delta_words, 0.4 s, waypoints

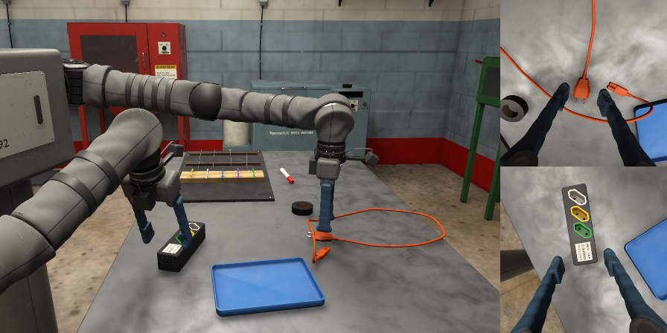R -170 387 727, 8 94 33, 97 0 -25, 70. L 182 411 857, 0 100 1, -29 1 -96, 50. Camera 466, 0 31 95, 100 0 0

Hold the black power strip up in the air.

R right 1 down 8 away 2 tipaway 0 L down 8 away 1 tipaway 0
